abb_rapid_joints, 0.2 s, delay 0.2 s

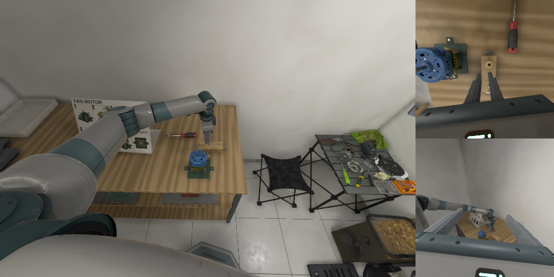R joints 21 38 36 125 -60 88 -4, 442 -312 1435, 35 93 -7, 89 -36 -27, 128. L joints 61 28 -75 78 65 -84 -19, 667 183 948, 0 -1 -100, 92 39 -1, 20. Torso joints 924. Base. Head 16 51. Camera 129 20 1644, 61 18 -77, 28 -96 0
T_ROB_R: MoveAbsJ [21.0,38.5,36.1,125.4,-60.0,87.6,-3.8], vmax, fine, tool0;
T_ROB_R: g_MoveTo 128.0;
T_ROB_L: MoveAbsJ [60.7,27.9,-75.3,77.7,65.2,-84.4,-19.3], vmax, fine, tool0;
T_ROB_L: g_MoveTo 19.9;
Set_torso [924.2];
Set_base [0.0,0.0,0.0];
Set_head [16.2,50.6];

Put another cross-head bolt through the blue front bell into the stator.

T_ROB_L: MoveAbsJ [58.7,24.9,-76.9,68.8,63.8,-78.7,-31.7], vmax, fine, tool0;
Set_head [16.4,50.6];
